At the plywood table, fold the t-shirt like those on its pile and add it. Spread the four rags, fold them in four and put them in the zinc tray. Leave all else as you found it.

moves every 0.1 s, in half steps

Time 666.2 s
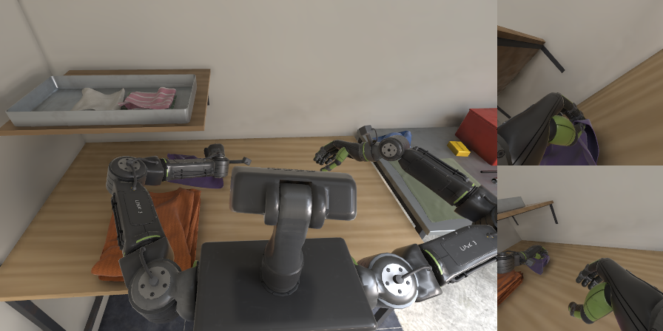C540 R567641420430570490485500599038t515520624i521573626m504574626r487574622l473576609e645622340 L477676465490588546518547413000t515451620i520443625m504445624r487448622l472446610e423621378

B498477500
B498490500
B493493499
B484487500
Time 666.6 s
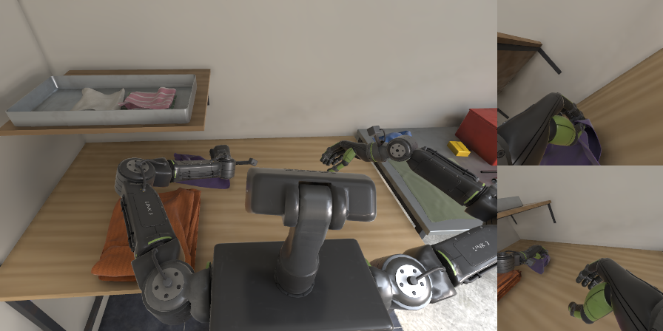C540 R570641419431571489485500599038t515520624i521573626m504574626r487574622l473576609e652621339 L480677464491589545518546413000t515451620i520443625m504445624r487448622l472446610e430621376

B474477500
B465468499
B458461499
B455458499
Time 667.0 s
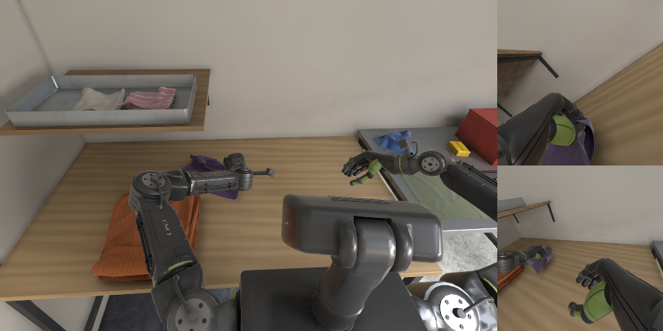C540 R587640403430571490486500599038t515520624i521573626m504574626r487574622l473576609e666622325 L498676448491588546517547413000t515451620i520443625m504445624r487448622l472446610e444621363

B456459499
B459463499
B464467500
B472474500
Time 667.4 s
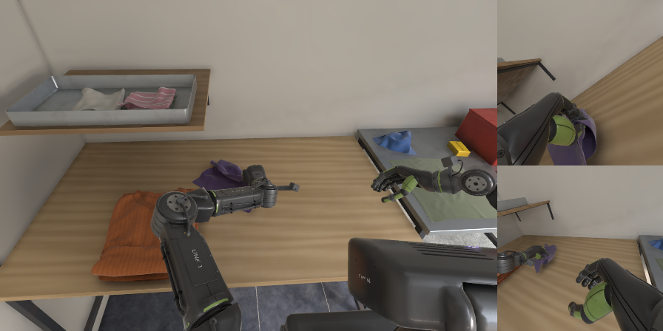C540 R604640387430571490486500599038t515520624i521573626m504574626r487574622l473576609e683622309 L514676432490588546517547413000t515451620i520443625m504445624r487448622l472446610e462621347

B482484500
B493493499
hold
hold
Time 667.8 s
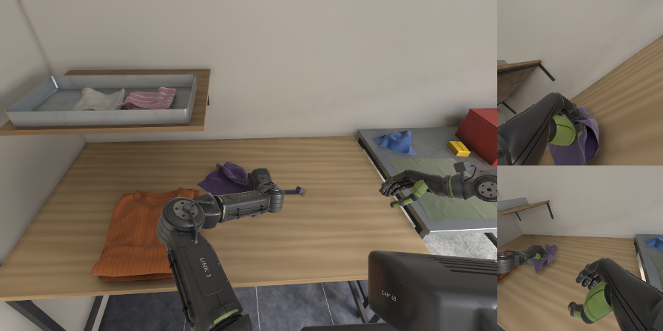C540 R606640384430571490486500599038t515520624i521573626m504574626r487574622l473576609e688622304 L517676429491588546517547413000t515451620i520443625m504445624r487448622l472446610e466621342

hold
hold
hold
hold
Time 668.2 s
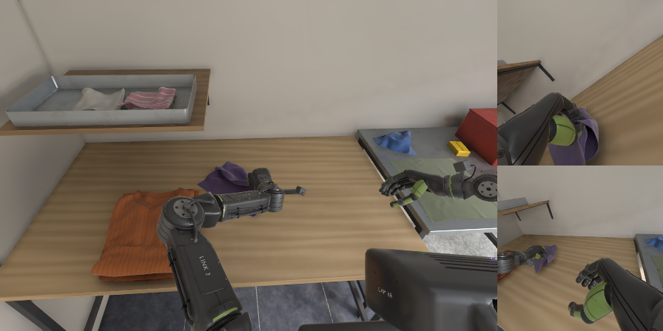C540 R607640384430571490486500599038t515520624i521573626m504574626r487574622l473576609e688622304 L518676429491588546517547413000t515451620i520443625m504445624r487448622l472446610e466621342

hold
hold
L499498499
hold
hold
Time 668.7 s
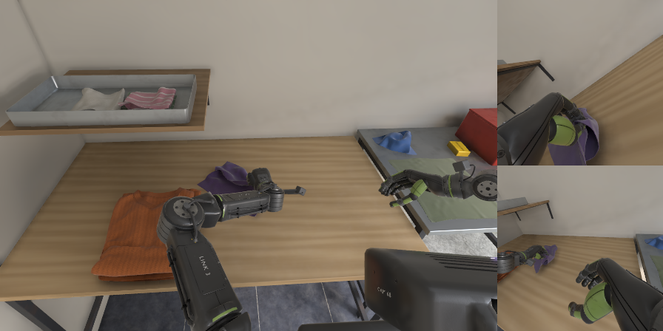C540 R607640384430571490486500599038t515520624i521573626m504574626r487574622l473576609e688622304 L517676429491588546517547413000t515451620i520443625m504445624r487448622l472446610e466621342

R496498499500502503500 L501484499
R490500502500504503500i500501500 L504468501
R485504505500508506500 L507450504
R481506510499510507500 L507440504500502500500
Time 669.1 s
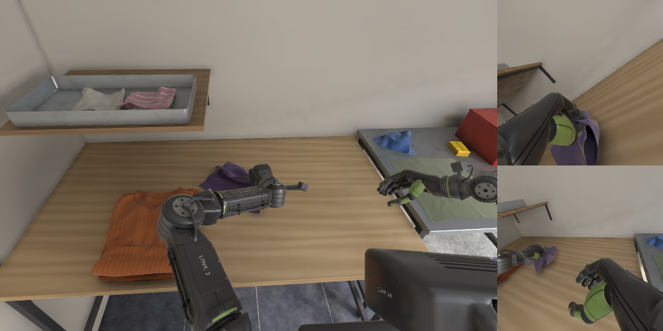C540 R605641385428569492489500599039t515520624i521573626m504574626r487574622l473576609e688622304 L519671430491588546517547413000t515451620i520443625m504445624r487448622l472446610e467618342

R479506511500510508500 L509434502503502500500e502466494
R479506511500510508500r500501500l500501500 L509432502503502500500e507462495
R479506511500510508500 L509432502e507466495
R479506511500510508500 L509432502503502500500e505470494
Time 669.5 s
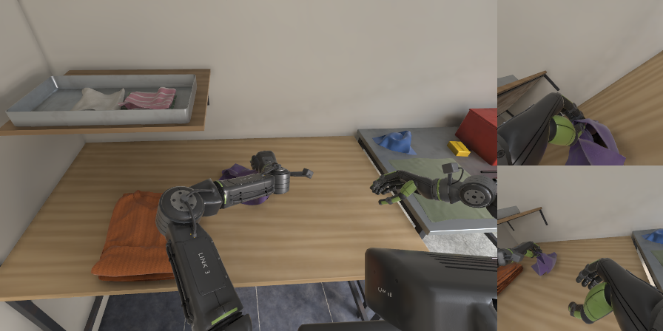C540 R601643388423564498497499600039t515520624i521574626m504574626r487575622l473576609e687622306 L521656431491588547516548414000t515451620i520443625m504445624r487448622l472446610e468611341

R478508513500510508500 L509434502503504500500e504472493
R478508513500510508500t500499500m500501500 L508432500e507470493
R480508514499510510500 L508432500503502500500e507470493
R481508512499510510500 L508432500503502500500e507472493
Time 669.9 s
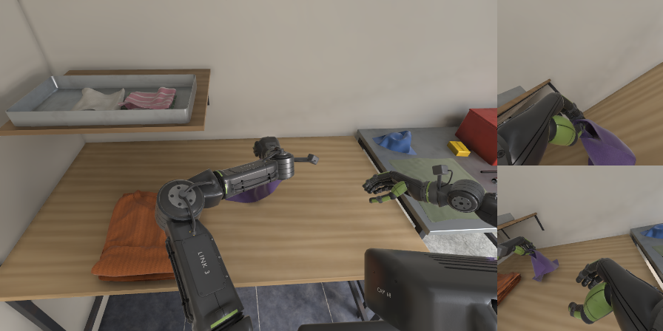C540 R597645392419559503504500600040t515520624i521574626m504574626r487575622l473577609e686621309 L523643431492587549514549414000t515451620i520443625m504445624r487448622l472446610e469604339

R480508514500510508500 L507432498503502500500e507474493
R480508514500510508500 L505432497503504500500e507474493
R480508514500510508500 L505434497503504500500e507474493
R478508515500512508500 L505432497504504501500e508474491
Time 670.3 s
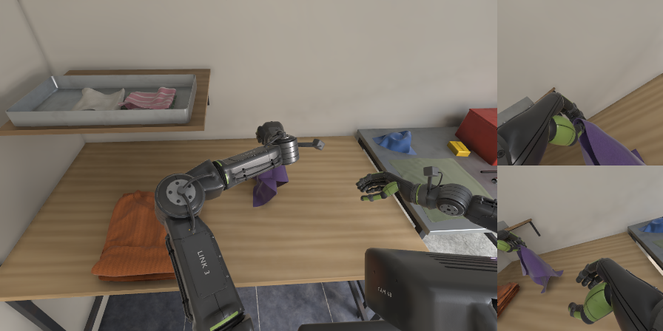C540 R593647396416553509511500599040t515519624i521574626m504575626r487575622l473577609e684621313 L525628432493586550512551415000t515451620i520443625m504445624r487448622l472446610e470599338

R478510515500512508500 L507434495504504501500e508476491
R478510515502510510500 L507432495506502500500e508478491
R478508515503510508500 L507430495506502500500e508476491
R480508517503512508500 L505434494504504501500e508478491
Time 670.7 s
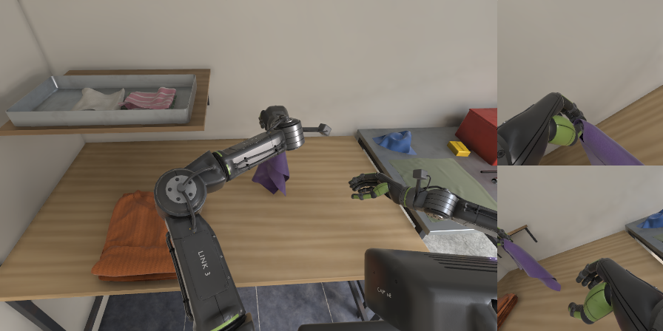C540 R588649400414548516519500598040t515519624i521574626m504575626r487575622l473577609e682624318 L527614431494584553510554416000t515451620i520443625m504445624r487448622l472446610e472593336

R478508518502512510500 L504432493506504500500e506478490
R478510518502512510500 L504434493506504500500
R480510520503512508500 L504432493506504500500
R480512520503510508500 L505436491506504500500
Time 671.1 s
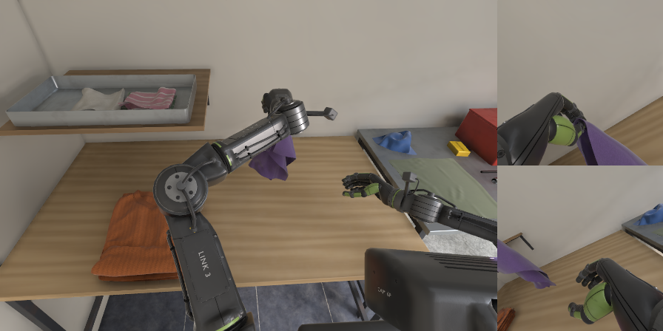C540 R584651405412541525527500596040t515519624i521574626m504575626r487575622l473577609e679630323 L528600430495582556507557418000t515451620i520443625m504445624r487448622l472446610e473589334

R482508514502508507500 L502446491506504500500
R486506509502506504500 L501460493
R493502505501504501500 L500478494
R497498500501502501500
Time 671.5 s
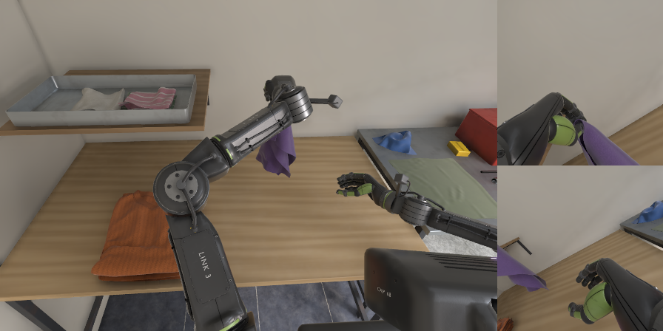C540 R581653408412538529531500595040t515519624i521574626m504575626r487575622l473577609e677634326 L529592429497581558505558419000t515451620i520443625m504445624r487448622l472446610e474586333

hold
hold
hold
hold
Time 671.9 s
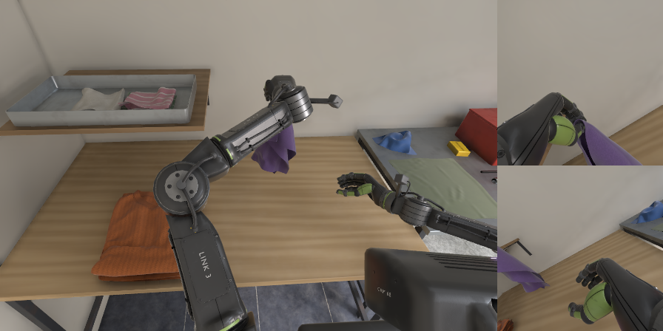C540 R581653408412537529532500595040t515519624i521574626m504575626r487575622l473577609e677635326 L529592429497581558506559419000t515451620i520443625m504445624r487448622l472446610e474586333

hold
L497498497
hold
hold
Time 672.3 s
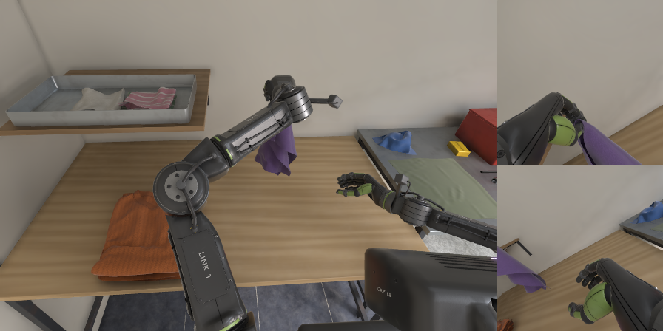C540 R581653408412537529532500595040t515519624i521574626m504575626r487575622l473577609e677635326 L529592429497581558506559419000t515451620i520443625m504445624r487448622l472446610e474587333

hold
hold
hold
hold
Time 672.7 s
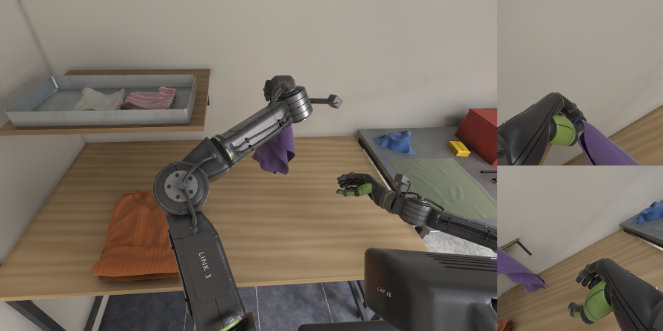C540 R581653408412537529532500595040t515519624i521574626m504575626r487575622l473577609e677635326 L529592429497581558506559419000t515451620i520443625m504445624r487448622l472446610e474587333

hold
hold
hold
hold
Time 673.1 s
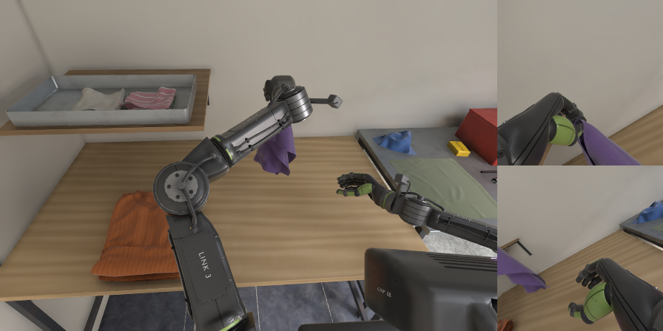C540 R581653408412537529532500595040t515519624i521574626m504575626r487575622l473577609e677635326 L529592429497581558506559419000t515451620i520443625m504445624r487448622l472446610e474587333

hold
hold
hold
hold
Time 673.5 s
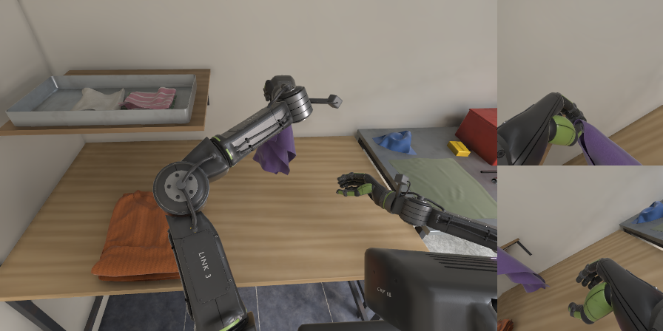C540 R581653408412537529532500595040t515519624i521574626m504575626r487575622l473577609e677635326 L529592429497581558506559419000t515451620i520443625m504445624r487448622l472446610e474587333

hold
hold
hold
hold
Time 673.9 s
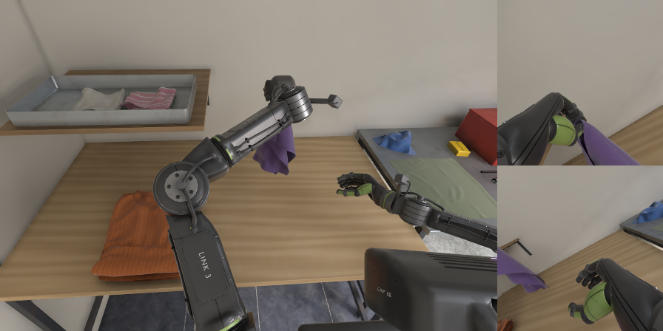C540 R581653408412537529532500595040t515519624i521574626m504575626r487575622l473577609e677635326 L529592429497581558506559419000t515451620i520443625m504445624r487448622l472446610e474587333

hold
hold
hold
hold
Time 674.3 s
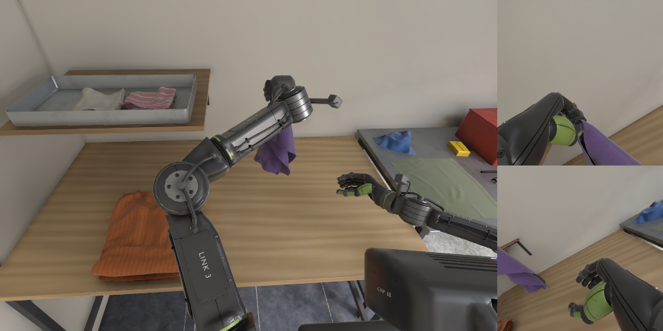C540 R581653408412537529532500595040t515519624i521574626m504575626r487575622l473577609e677635326 L529592429497581558506559419000t515451620i520443625m504445624r487448622l472446610e474587333

hold
hold
hold
hold
